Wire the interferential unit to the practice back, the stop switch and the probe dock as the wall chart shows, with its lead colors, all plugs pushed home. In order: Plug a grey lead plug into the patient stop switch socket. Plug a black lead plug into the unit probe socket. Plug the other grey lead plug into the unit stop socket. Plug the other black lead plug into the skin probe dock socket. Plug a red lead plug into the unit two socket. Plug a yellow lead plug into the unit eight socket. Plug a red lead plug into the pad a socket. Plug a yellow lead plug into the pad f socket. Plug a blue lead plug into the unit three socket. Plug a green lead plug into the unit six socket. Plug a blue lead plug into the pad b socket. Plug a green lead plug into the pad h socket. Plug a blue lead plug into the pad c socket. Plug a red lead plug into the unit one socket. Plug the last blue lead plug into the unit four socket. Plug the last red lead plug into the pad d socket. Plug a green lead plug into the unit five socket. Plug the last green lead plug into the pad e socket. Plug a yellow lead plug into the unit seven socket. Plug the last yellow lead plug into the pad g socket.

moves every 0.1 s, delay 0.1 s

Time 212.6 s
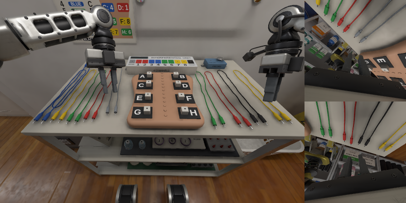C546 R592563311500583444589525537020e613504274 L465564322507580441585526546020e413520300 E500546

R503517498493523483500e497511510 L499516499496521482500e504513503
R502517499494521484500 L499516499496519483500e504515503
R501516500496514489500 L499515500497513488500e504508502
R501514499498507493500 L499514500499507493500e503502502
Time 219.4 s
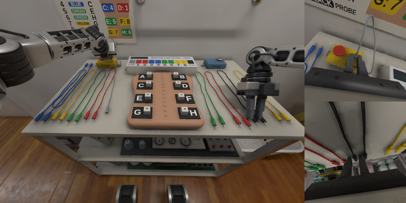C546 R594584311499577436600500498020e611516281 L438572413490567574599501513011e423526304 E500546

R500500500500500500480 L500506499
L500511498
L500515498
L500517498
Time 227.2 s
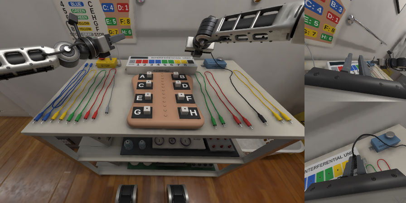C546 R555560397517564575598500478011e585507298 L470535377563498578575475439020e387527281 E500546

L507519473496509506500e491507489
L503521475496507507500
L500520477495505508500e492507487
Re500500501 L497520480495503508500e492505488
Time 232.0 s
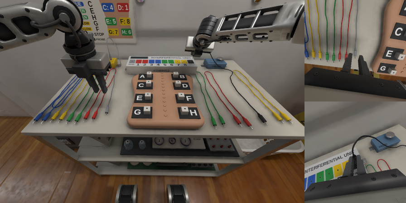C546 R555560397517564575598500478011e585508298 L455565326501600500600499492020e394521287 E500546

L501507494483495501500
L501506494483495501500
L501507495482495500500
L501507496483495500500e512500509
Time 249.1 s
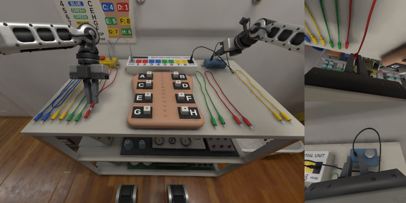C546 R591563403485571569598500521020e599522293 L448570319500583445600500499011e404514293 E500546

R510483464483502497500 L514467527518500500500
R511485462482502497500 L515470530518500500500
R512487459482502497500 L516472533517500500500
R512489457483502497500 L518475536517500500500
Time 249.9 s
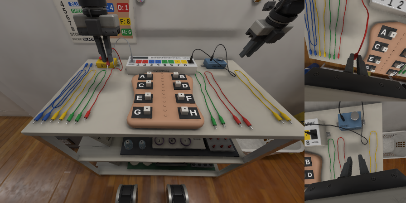C546 R601551368497597525599500513020e607507283 L462545347499600495600501499011e417499295 E500546

R513500454482502498500 L522490542518500500500
R513502454482502499500e508496488 L522493541518500500500
R513505455482502499500 L521497540518500500500
R512506457482503499500 L520500540518499500500
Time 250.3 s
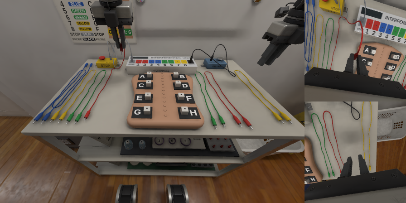C546 R607551347500600499600500509020e611505276 L472540366499598522600501500011e428497298 E500546

R511509459482503499500 L520504538518499500500
R511512461482502499500 L519507536518500500500
R510514465482502499500 L517510533518500499500
R509517469482502500500 L516514530518500500500e508505502
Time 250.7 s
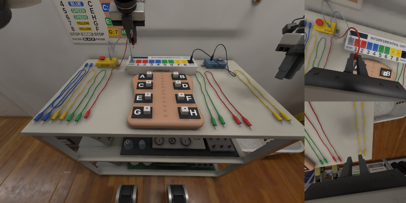C546 R612555329502596473600500505020e615507272 L481541382499588547600501501010e436500301 E500546

R508520472483502500500 L514518525518500500500e506505503
R507521476483503500500e498506506 L512521521518500500500
R504522482483503500500e493504512 L510527517515500500500
R503523488485502500500e490504516 L508529513512500500500
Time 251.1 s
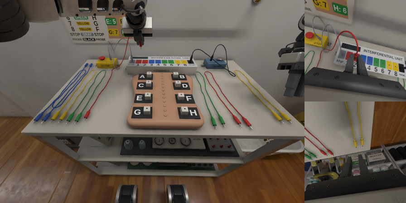C546 R616564316500586448600500501020e616510273 L487548394499572569600501501011e439503302 E500546

R503523492491501500500 L505527508507500500500
R501519496496500500500 L502522504
R500511498 L501513501
hold
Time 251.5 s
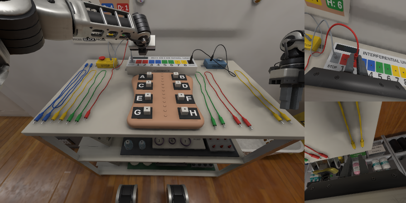C546 R617573312499577436600500499020e613514278 L489559398499564577600500501011e442509304 E500546

hold
hold
R501507501 L501504500
R502514501 L503508501500501501500
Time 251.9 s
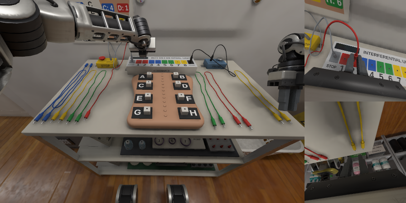C546 R617574312499577436600500499020e613514278 L489560398499564577600501501011e442509305 E500546

R502518501e501512502 L502509501
R501518501 L500506500
R500515500500501499500 L500506500
R500510500 L500506500
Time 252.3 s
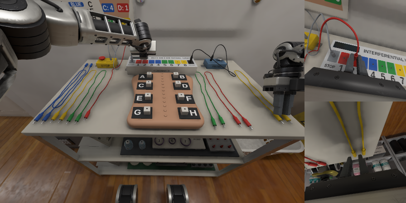C546 R618582312499577436600500499020e613518279 L490564398499564577600502500011e443511305 E500546

R500505500 L500506500
L500506500
L500504500
hold
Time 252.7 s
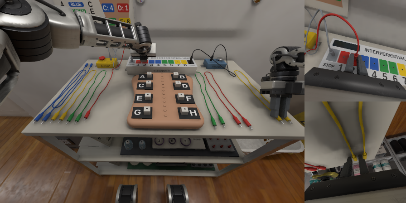C546 R618584312499577436600499498020e613519280 L490566398499564577600501500011e443512305 E500546

L500502500500500500500
hold
L500502500
R500500500500500500480 L500503500
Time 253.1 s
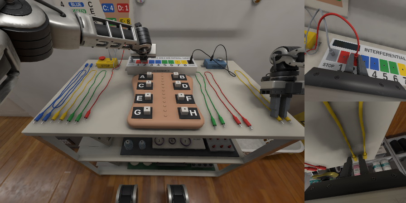C546 R618584312499577436600499498020e613519280 L490566398499563577600501500011e443512305 E500546

L500507500
L500512499
L500513499
R500501501 L500515498
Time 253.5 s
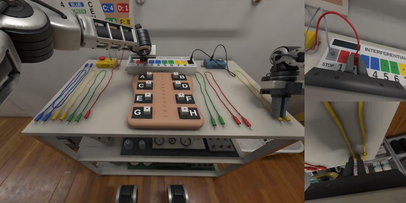C546 R618584312499577436600499498010e613519280 L490567398499563578600501501011e443513306 E500546

R500501501 L500515498
L500511498
L500507499
L500502500
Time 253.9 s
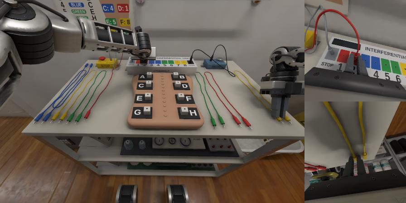C546 R617584313499577436600499498010e613519280 L490569399499562579600501500011e443513306 E500546

L500499500
L500498500
L500497500
hold
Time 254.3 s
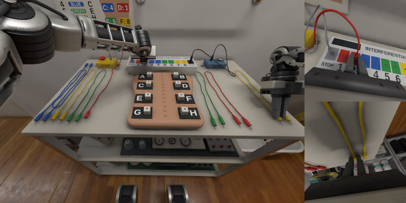C546 R618584312499576435600499498010e613519279 L490568398499564577600501500011e443513306 E500546

hold
L500500500
hold
L500500500500500500500
hold
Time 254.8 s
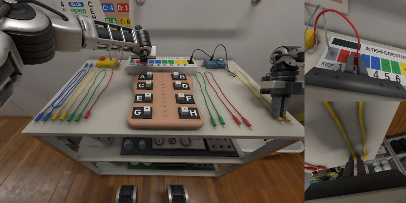C546 R618584312500577436600499498010e613519279 L490568398499564577600501500011e443514306 E500546

L500500500500500500514
L500500500500500500509
hold
hold
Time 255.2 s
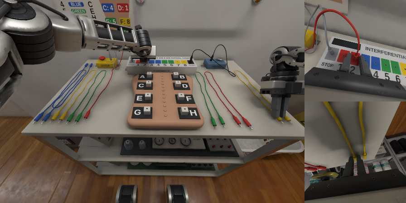C546 R618584312499577436600499498010e613519279 L490568398499564577600501500020e443514306 E500546

R500496500 L499496497
R499484502501500500500 L498484491
R496472505504500500500 L495475485497500500500
R492465509510500500500 L492474480490500500500
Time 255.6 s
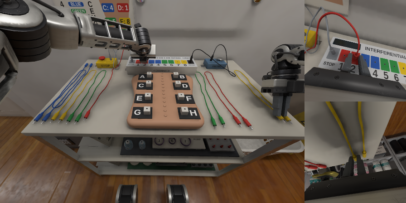C546 R617581313499577436600499498010e613518279 L490565397499564577600501500020e441511305 E500546

R488462515515501500500 L489478475484500500500
R484462520517501500500 L486481471481500500500
R480465525518501500500 L483483468481500500500
R476468529518501500500 L480485465481501499500
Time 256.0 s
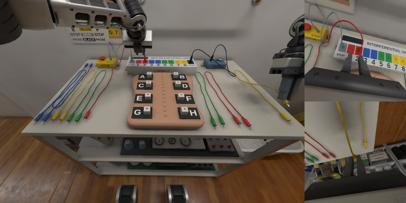C546 R612565319499588453600499497010e616511273 L485555386499578562600501500020e434503302 E500546

R473470532517500500500 L478488462481501499500
R471474535517500499500e488483507 L476491461481500500500
R470477537517501499500 L475494460481500501500
R469479538517501500500 L473496459481500500500
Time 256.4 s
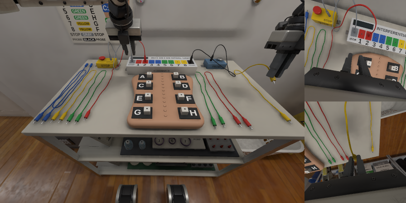C546 R601552333500598479600499497010e612504274 L475549369500593538600500499020e424499298 E500546

R469483539517501500500 L472499458480500500500
R468486540517501499500 L472501458480500500500
R467488540517500499500 L472504459481500500500e479501490
R466491541517500499500 L472507460481500500500e480502490
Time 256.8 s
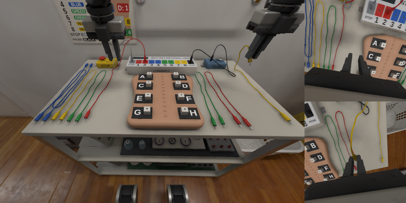C546 R586543351501600504600500495010e605499280 L463548351500599510600500499020e414498293 E500546

R466494541517501500500 L473509461480500501500
R466497541517501500500 L473512463480500501500
R467500540518501499500 L475515465481500500500
R467503539518500498500e482499511 L477518468481500500500
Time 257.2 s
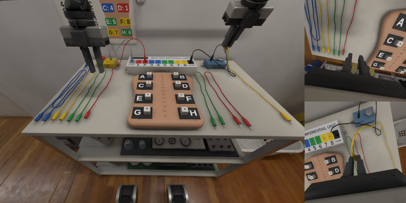C546 R571540369502596529600500494010e597497286 L451552334500598482600500498020e405500289 E500546

R469507537518500499500e483500511 L479520471481500501500
R472511534518501499500 L482522475481500501500
R474514530519501499500 L485524479481500500500
R477518526519501498500 L488526484482500500500
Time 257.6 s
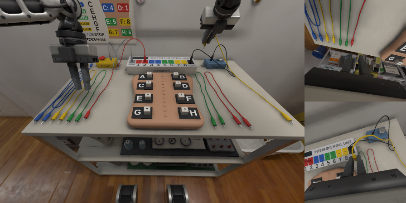C546 R557543385504584554600500493010e589498292 L442560321499589455600500498020e400507288 E500546

R480522522517500498500 L492526489485500500500
R484527517515500499500e493513510 L496524494491500501500
R488530512511500499500e497520510 L498519497496500501500
R494527507 L499509499
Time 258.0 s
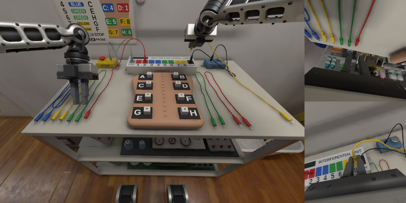C546 R548552395506567574600500492010e584502296 L438572316499577436600500498020e401515291 E500546

R497519503502500500500
R499509501
hold
hold
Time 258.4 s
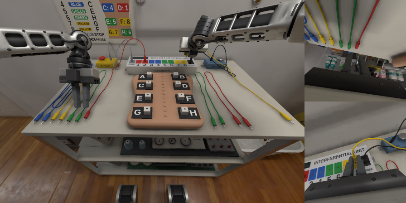C546 R546560397506563577600500492010e583507298 L438574315499576436600500498020e401516292 E500546

hold
R498504500499500500500 L501507500
R495508499 L501515500
R496509499499501500500 L501519500
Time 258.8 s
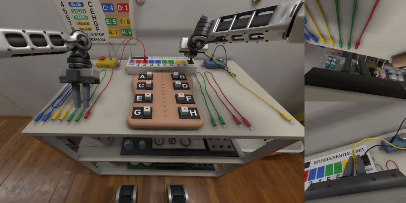C546 R546561397506564577600500492010e583507299 L438575315499577436600500498020e401516292 E500546

R499507500 L500519500
R500506500 L500515500
R500506500 L500511500
R500507500 L500506500
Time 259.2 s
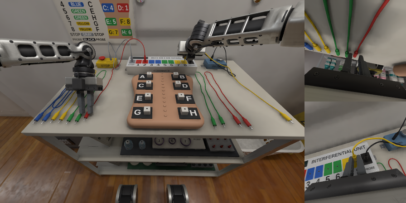C546 R545564397507564576600500491010e582509300 L438583315499576436600500498020e401520293 E500546

R500507500
hold
hold
hold
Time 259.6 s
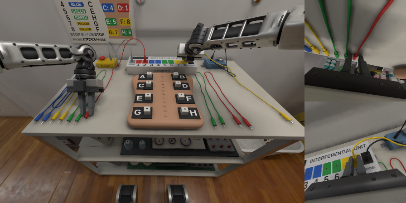C546 R544566397507564577600500491011e582510300 L438584315499577436600500498020e401521293 E500546

R501507499 L500500500500500500480
R501512498
R501514498
R501515498
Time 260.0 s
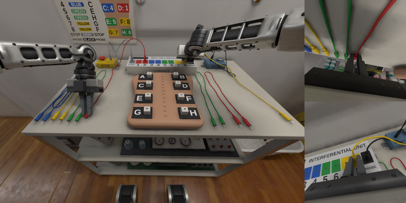C546 R544568397507563578600500491010e582511300 L438584315499577436600500498011e401521293 E500546

R501515498e502510502
Re503510501
R501507498 Le501497500
R501502499
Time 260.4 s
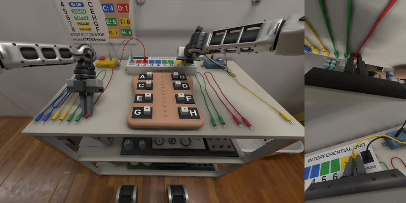C546 R544569398507562578600500491010e583513301 L438584315499577436600500498011e401521293 E500546

R501499499
R501498500
R501497500
hold
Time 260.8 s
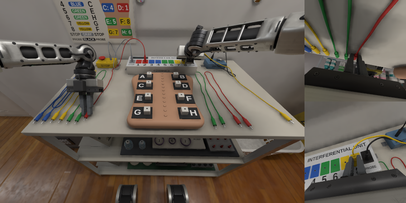C546 R544569397507564576600500491011e583513300 L438584315499576436600500498011e402520293 E500546

hold
R500500500500500500500
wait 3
R500500500500500500514
R500500500500500500510
hold
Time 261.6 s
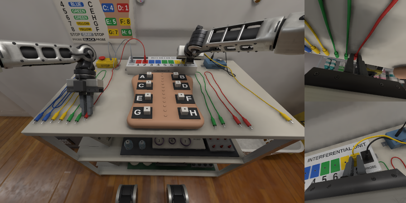C546 R544569397507565576600500491022e583513301 L438584315499577436600500498011e402520293 E500546

hold
R501495497 L500495500
R503485492500500499500 L501483501501500500500
R506476486498500499500 L504472503504501500500
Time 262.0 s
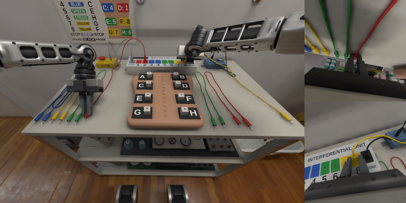C546 R544568397507565576600500491021e583512300 L438584315499577436600500498011e402520293 E500546

R511475480491499500500 L508466506510504499500
R516478476485498502500 L511464509515506499500
R520481473482497502500 L514465512516506499500
R524484470482497501500 L517468515516507498500
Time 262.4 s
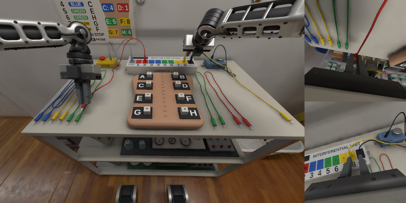C546 R549558389505573568600499493021e590506295 L442569318497585448600500493011e400512290 E500546

R527485467482497501500 L520470517517507498500
R531487464482497501500 L522472519517506498500
R534490463482498500500 L524475521517506497500e511482499
R535493463482498500500 L525479522517507496500
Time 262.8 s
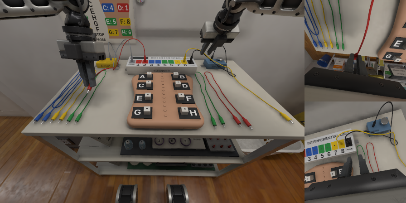C546 R561551374501589546600500498021e599503288 L450556325495596471599500483011e403503289 E500546

R536495463483498500500e516497483 L526481523516507496500
R537497462483498500500 L527483524516506496500
R538499462483498500500 L528486525517506495500
R539502463483498499500 L528489525517507494500
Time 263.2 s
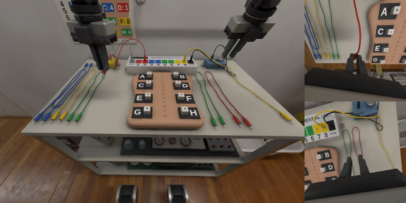C546 R577548358500597522600500501021e606502280 L462547336499600497596500473011e409497290 E500546

R539504463483498499500 L528491525516507494500
R539506463483498499500 L527494525516506494500
R539507463483498499500 L527497524516506493500
R538509464482498499500 L526500523516507493500
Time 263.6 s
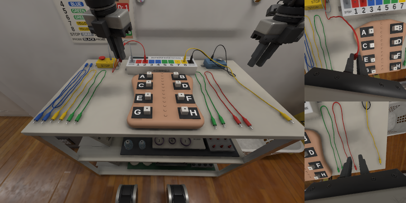C546 R594549341500600498600500505021e613504274 L474542347509597521593500463011e413497291 E500546

R537512466482497499500 L525502522516507493500
R536515467482497498500 L523504521515507492500
R533518469482498498500e504506497 L521507519515507492500
R529520473482498498500 L518510517515506491500
